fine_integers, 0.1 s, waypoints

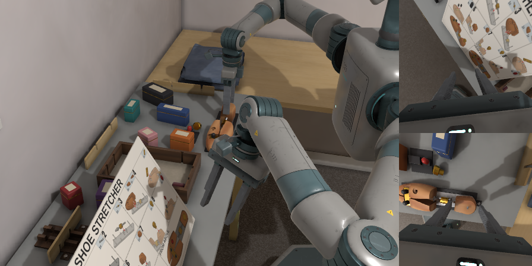R 412 -390 60, 0 3 -100, -26 -96 -3, 83. L 503 312 191, 30 5 -95, 75 -63 20, 60. Base. Camera 582 1069 905, -4 -83 -55, -100 3 2
41158,-39041,5954,-30877,4141,0,8328,50254,31203,19147,27283,13063,4461,6013,0,0,0

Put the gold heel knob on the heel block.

41154,-39044,9377,-30909,4145,11,8628,50255,31259,19125,27298,13063,4483,6013,-19,38,7
